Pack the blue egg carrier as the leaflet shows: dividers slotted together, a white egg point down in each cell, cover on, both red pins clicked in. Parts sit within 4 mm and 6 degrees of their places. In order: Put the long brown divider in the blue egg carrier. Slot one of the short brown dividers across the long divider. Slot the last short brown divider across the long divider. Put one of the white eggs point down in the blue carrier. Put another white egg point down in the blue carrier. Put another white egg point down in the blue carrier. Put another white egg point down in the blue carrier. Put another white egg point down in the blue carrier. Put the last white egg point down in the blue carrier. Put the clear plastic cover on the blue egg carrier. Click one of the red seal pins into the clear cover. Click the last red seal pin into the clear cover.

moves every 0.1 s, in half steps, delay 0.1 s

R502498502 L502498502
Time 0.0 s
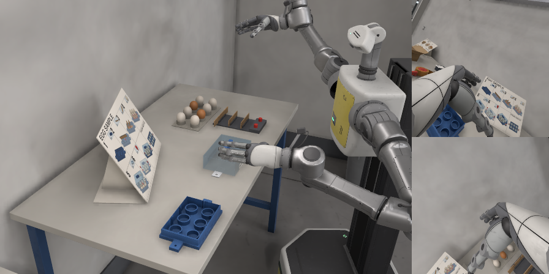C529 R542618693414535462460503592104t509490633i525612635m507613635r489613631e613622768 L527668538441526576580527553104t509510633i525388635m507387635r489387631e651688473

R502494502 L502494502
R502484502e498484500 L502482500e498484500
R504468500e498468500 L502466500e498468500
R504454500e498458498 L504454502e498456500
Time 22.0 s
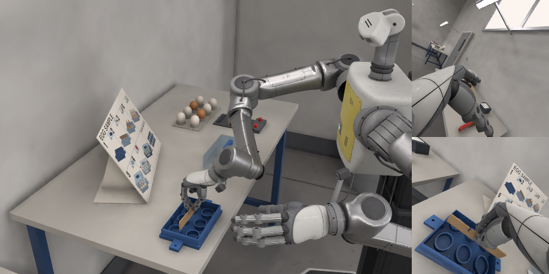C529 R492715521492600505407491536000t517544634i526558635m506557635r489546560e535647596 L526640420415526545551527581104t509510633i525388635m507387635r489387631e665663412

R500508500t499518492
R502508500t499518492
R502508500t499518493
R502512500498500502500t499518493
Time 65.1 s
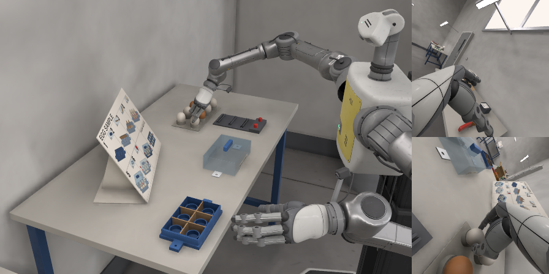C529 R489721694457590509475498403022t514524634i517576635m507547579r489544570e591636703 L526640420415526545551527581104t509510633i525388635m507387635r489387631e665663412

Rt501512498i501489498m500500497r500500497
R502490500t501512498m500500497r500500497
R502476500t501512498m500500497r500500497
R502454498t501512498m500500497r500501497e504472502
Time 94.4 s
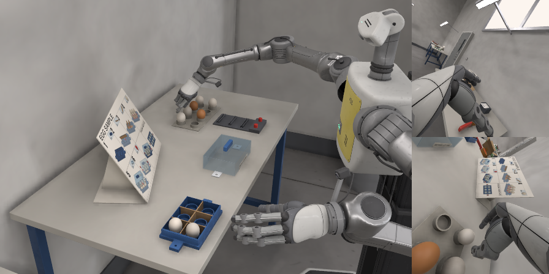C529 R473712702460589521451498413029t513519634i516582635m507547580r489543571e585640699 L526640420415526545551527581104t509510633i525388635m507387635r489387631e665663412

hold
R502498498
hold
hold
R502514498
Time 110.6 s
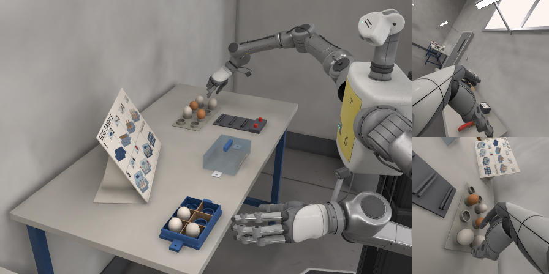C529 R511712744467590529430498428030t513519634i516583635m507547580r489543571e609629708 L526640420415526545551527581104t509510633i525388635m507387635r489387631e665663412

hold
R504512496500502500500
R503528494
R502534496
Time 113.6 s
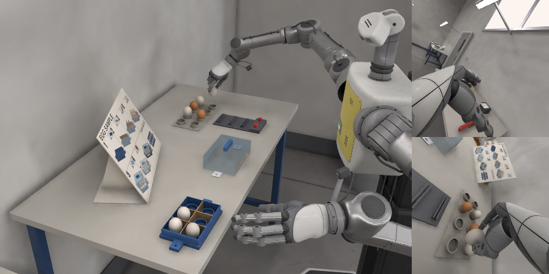C529 R510700737467590529432499426021t514525634i517575635m507548569r489545561e615623709 L526640420415526545551527581104t509510633i525388635m507387635r489387631e665663412

R492462400498484500500t501514497
R491476394498482500500t501514497
R493490392498482500500t501514497
R491494392500482500500t501514497
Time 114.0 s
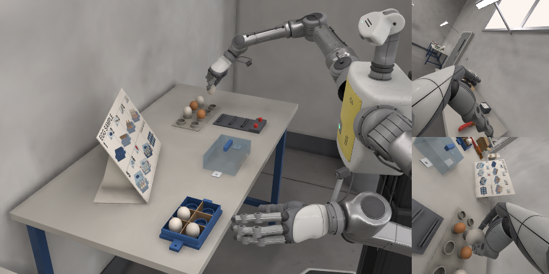C529 R508692717464590525441499419021t514525634i517575635m507548568r489547560e618617708 L526640420415526545551527581104t509510633i525388635m507387635r489387631e664663412

R491498390500482500500t501514497
R491498390498482500500t501514497
R491498392498482500500t501514497
R491498392498482502500t501514497e474500496
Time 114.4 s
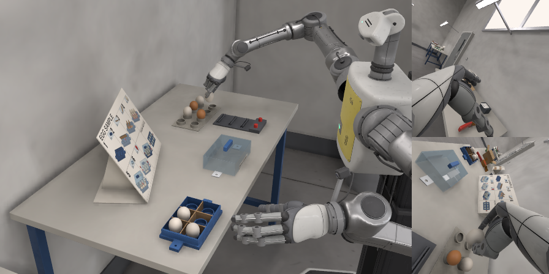C529 R506691696462590521451499413021t514525634i517575635m507548568r489547560e617617708 L526640420415526545551527581104t509510633i525388635m507387635r489387631e664663412

R493498392498482500500t501514497
R493498392498482500500t501514497
R493500392500482500500t501514497
R491498392500482500500t501514497
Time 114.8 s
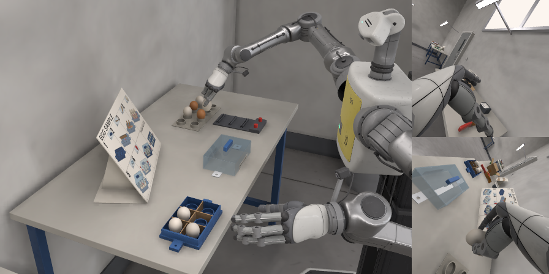C529 R503691670459590514464499407021t514525634i517575635m507548568r489547560e611617707 L526640420415526545551527581104t509510633i525388635m507387635r489387631e665663412

R491498392498482500500t501514497
R493498392498482502500t501514497e447512486
R493498392498482502500t501514497e442510483
R493498392498482500500t501514497
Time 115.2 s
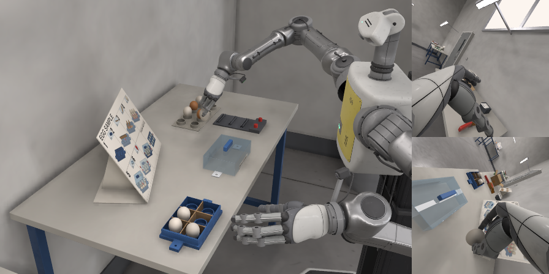C529 R501691647457590509477499403021t514525634i517575635m507548568r489547560e601621705 L526640420415526545551527581104t509510633i525388635m507387635r489387631e665663412

R491500394500482500500t501514497
R491498394500482502500t501514497
R491498394498482502500t501514497
R493498394498482500500t501514497i502486497e429516462
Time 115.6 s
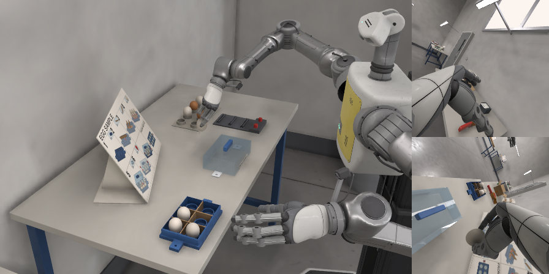C529 R499691624457590503490499401021t514525634i517575635m507548568r489547560e587624700 L526640420415526545551527581104t509510633i525388635m507387635r489387631e665663412

R493498392500482500500t501514497e424514454
R491498392500482500500t501514497e428516454
R491496394498482502500t500514497e427518446
R493498394498484502500t500514497e431516444
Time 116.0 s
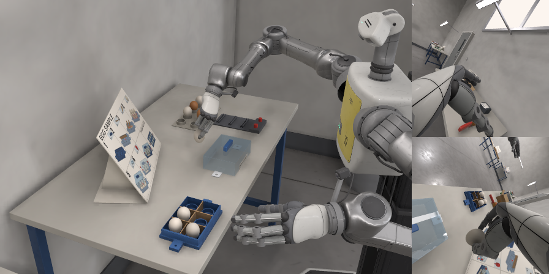C529 R496691600457590498503499400021t514525634i517575635m507548568r489547560e572628691 L526640420415526545551527581104t509510633i525388635m507387635r489387631e665663412

R493498394498484500500t501514497e430514436
R491498394498482500500t501514497e434512433
R491498394500482502500t501514497
R491498394500482502500t501514497
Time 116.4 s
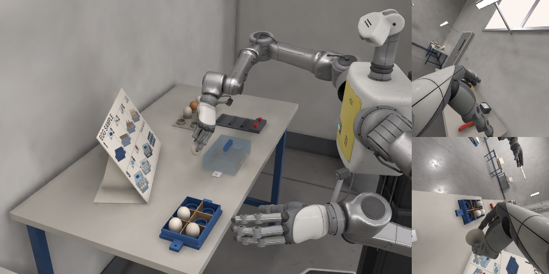C529 R494691577458590492516498401021t514525634i517575635m507548567r489547560e557631678 L526640420415526545551527581104t509510633i525388635m507387635r489387631e665663412

R491502396498482500500t501514497
R494508398498482500500t501514497
R494522400498484502500t501514497e455520415
R492534408498486502500t501514497
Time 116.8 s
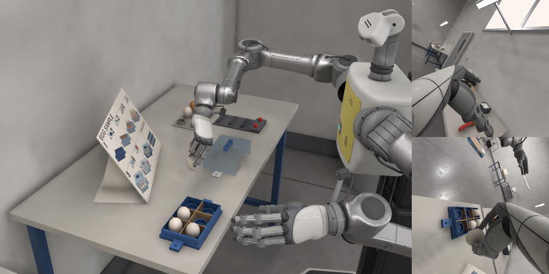C529 R492693554459590486529498404021t514525634i517575635m507548567r489547560e545634660 L526640420415526545551527581104t509510633i525388635m507387635r489387631e665663412

R495546434500488502500t501514498
R499552462500492500500t501514498
R501540486t501514497
R502524500t501514497
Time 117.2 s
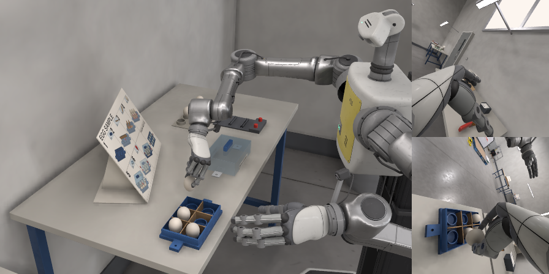C529 R490702538461590483537499407021t514525634i517575635m507548567r489547560e538640646 L525640420415526545551527581104t509510633i525388635m507387635r489387631e665663412

R504510504t501514497
Rt501514497
R502498502t501514497
Rt501514497
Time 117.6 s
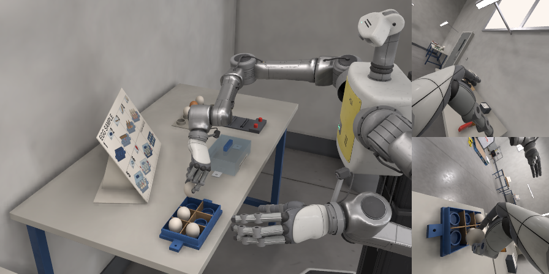C529 R490706538461590482537498407021t514525634i517575635m507548567r489547560e538643645 L526640420415526545551527581104t509510633i525388635m507387635r489387631e665663412

Rt501514497
Rt501514497
Rt501514497
Rt501514497
Rt501514497
Rt501514497
R502498504t501514497
Rt501514497
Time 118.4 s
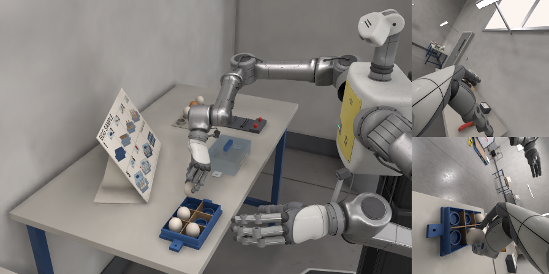C529 R490706538461590482537498407021t514525634i517575635m507548567r489547560e538643645 L526640420415526545551527581104t509510633i525388635m507387635r489387631e665663412

hold
hold
R506516501498500500500
R508534501496500500500
R508546503
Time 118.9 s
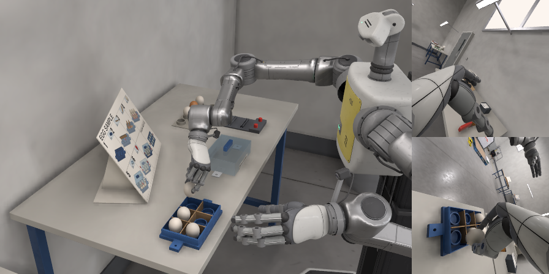C529 R491707538461590482537498407021t514525634i517575635m507548567r489547560e539644646 L526640420415526545551527581104t509510633i525388635m507387635r489387631e665663412

R506548503
R506542501498500500500e501524494
R504534500
R504522502
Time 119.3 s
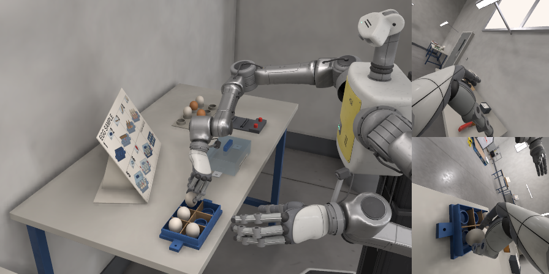C529 R491717538461590480537496407021t514525634i517575635m507548567r489547560e540650645 L526640420415526545551527581104t509510633i525388635m507387635r489387631e665663412

R504514502
hold
hold
hold
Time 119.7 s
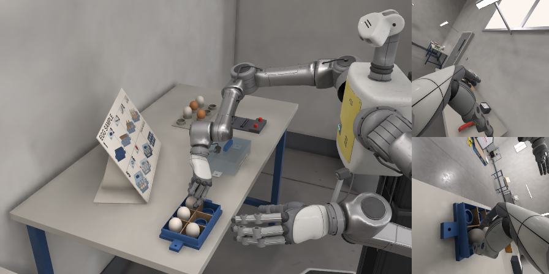C529 R492721538461590480537496407021t514525634i517575635m507548567r489547560e540653645 L526640420415526545551527581104t509510633i525388635m507387635r489387631e665663412

R500498502t501507499i501493499
Rt500499500i500499500
R502498502i500501500
hold
Rt500499500i500501500
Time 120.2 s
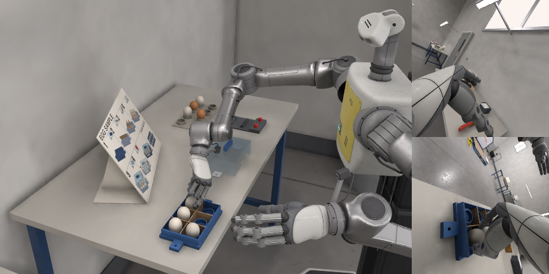C529 R491721538461590480537496407024t514523634i517577636m507548567r489547560e540653645 L526640420415526545551527581104t509510633i525388635m507387635r489387631e665663412

Ri500501500
Rt499495500i500505500m500500501
Rm500499506r500498505
Rt500497500m500498508
Ri499501500m500498508r500499506
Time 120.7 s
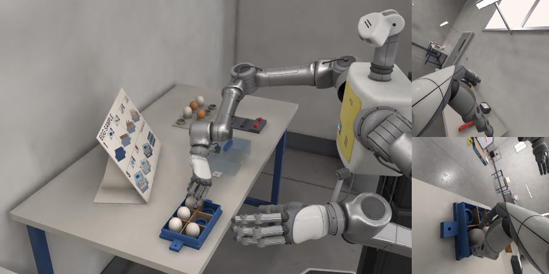C529 R491721538461590480537496407028t514520634i517580636m507548568r489547560e540653645 L526640420415526545551527581104t509510633i525388635m507387635r489387631e665663412

R502486502m499500506r500499506
R502466502m499501504
R503442510r500499503
R504422524500502500500m500500502r500499502
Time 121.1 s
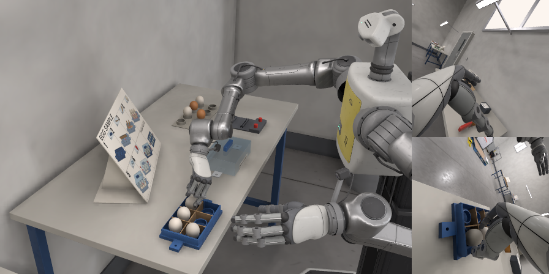C529 R491718538461590480537496407030t513518634i516582636m506547579r489544570e540651645 L526640420415526545551527581104t509510633i525388635m507387635r489387631e665663412

R500418548500506500500
R498434576500512500500e521448560
R498454596500514500500
R497472605500514500500
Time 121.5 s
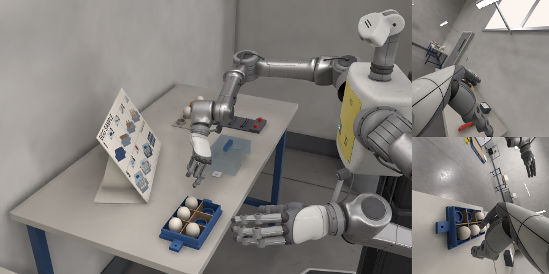C529 R491703548459590482533496406030t513518634i516582636m506547580r489543571e542641655 L526640420415526545551527581104t509510633i525388635m507387635r489387631e665663412

R495486607500516498500
R495494609500516498500
R495498609502516500500
R495500609502516500500e549484560
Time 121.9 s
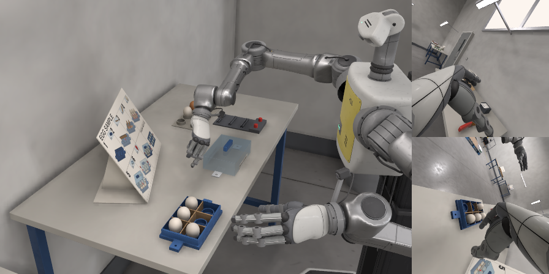C529 R490699570458590487522496402030t513518634i516582636m506547580r489543571e552637672 L526640420415526545551527581104t509510633i525388635m507387635r489387631e665663412

R495498609500514500500e549482554
R497498609500514500500
R497500609502516500500
R495500609502516500500
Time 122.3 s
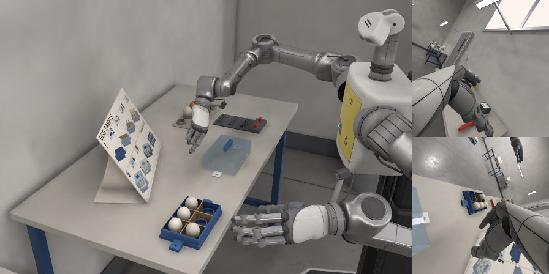C529 R488699594456590492511496401030t513518634i516582636m506547580r489543571e564634685 L526640420415526545551527581104t509510633i525388635m507387635r489387631e665663412

R495500609502516500500
R495498609500516500500e547488534
R495498609500516500500e545488530
R495498609502516500500e542490527
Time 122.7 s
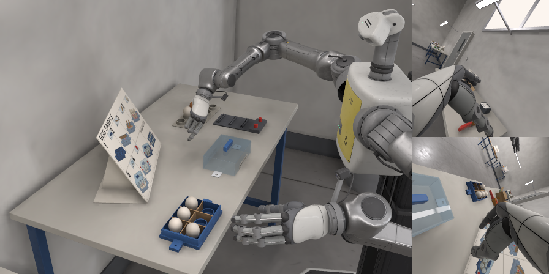C529 R487699617456590497499497400030t513518634i516582636m506547580r489543571e575632694 L526640420415526545551527581104t509510633i525388635m507387635r489387631e665663412

R495500609502516500500e540490523
R495498609500514500500
R495498607500514500500
R495500607502516498500
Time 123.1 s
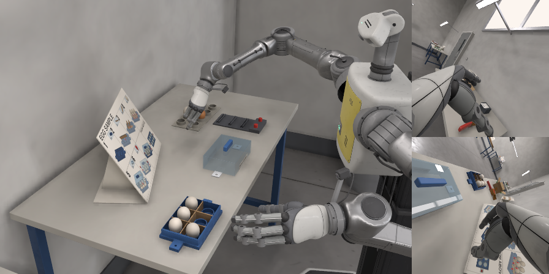C529 R485699640455590502488497401030t513518634i516582636m506547580r489543571e585630699 L526640420415526545551527581104t509510633i525388635m507387635r489387631e665663411

R495500609502516498500
R493498609502516500500e525498510
R495498607502516500500e515496507
R495498607500516500500e510498505
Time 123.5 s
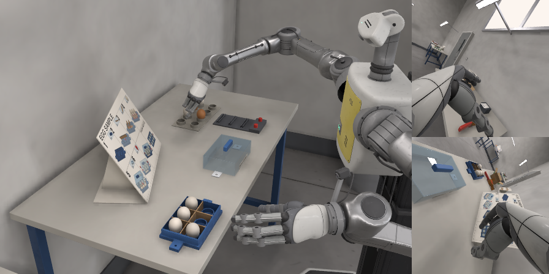C529 R484699663457590508477497403030t513518634i516582636m506547580r489543571e591631702 L526640420415526545551527581104t509510633i525388635m507387635r489387631e665663411

R495500609500516500500
R495500607502516500500
R495502607502516500500
R495504607502516500500
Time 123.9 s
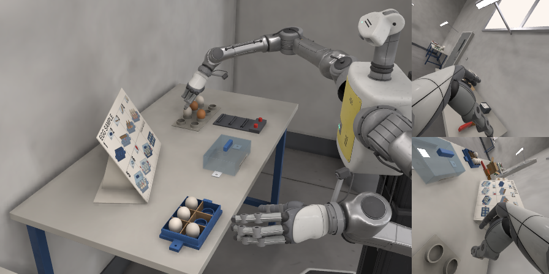C529 R482699687458590513466497406030t513518634i516582636m506547580r489543571e593632703 L526640420415526545551527581104t509510633i525388635m507387635r489387631e665663412

R495512605502516500500e485518493
R494522601502516500500e479522488
R495534585502514500500e475526488
R499546560502510500500
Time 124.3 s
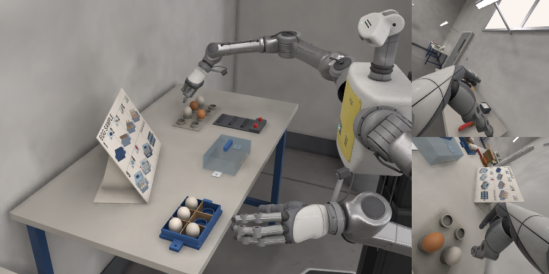C529 R481702709460590517455497411030t513518634i516582636m506547580r489543571e591636702 L526640420415526545551527581104t509510633i525388635m507387635r489387631e665663411

R499544532
R501532510502502502500
R502516502
hold
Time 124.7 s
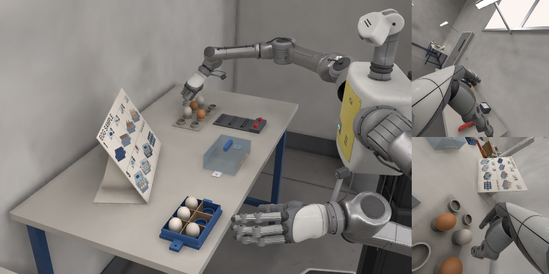C529 R480711718461590519451498413030t513518634i516582636m506547580r489543571e587642700 L525640420415526545551527581104t509510633i525388635m507387635r489387631e665663412

R502498498
hold
hold
hold
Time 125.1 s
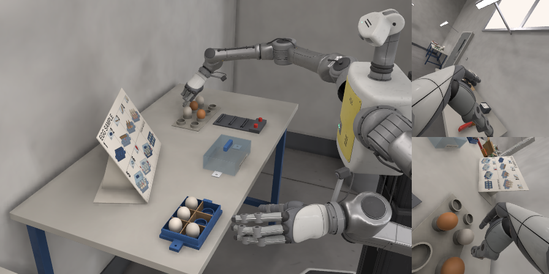C529 R480712718460590520451498413030t513518634i516582636m506547580r489543571e587642700 L526640420415526545551527581104t509510633i525388635m507387635r489387631e665663412

hold
hold
R502498498
R502498496
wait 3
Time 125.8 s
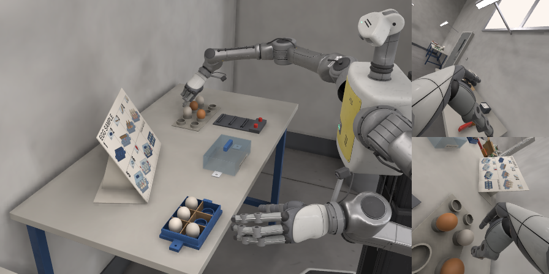C529 R480712718461590520451498413030t513518634i516582636m506547580r489543571e587642700 L526640420415526545551527581104t509510633i525388635m507387635r489387631e665663412

R502512498
R502528496500500498500
R500536496
R500532500
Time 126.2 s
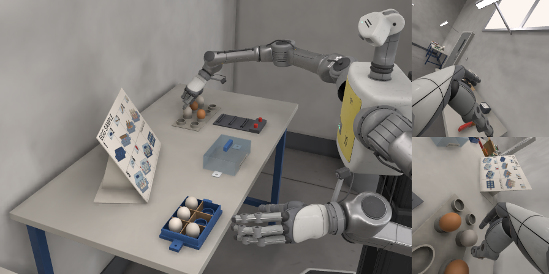C529 R480715717461590520451498413030t513518634i516582636m506547580r489543571e586644700 L526640420415526545551527581104t509510633i525388635m507387635r489387631e665663412

R502524500
R504514500
hold
hold
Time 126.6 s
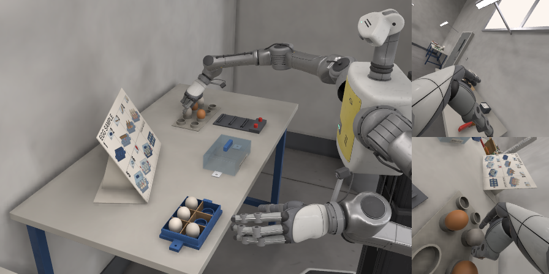C529 R480721717461590520451498413030t513518634i516582636m506547580r489543571e585648699 L526640420415526545551527581104t509510633i525388635m507387635r489387631e665663412

R502498500
hold
Rt500502500i500498500
Rt501505500i500494500
Rt501505500
Rt501505500i500494500
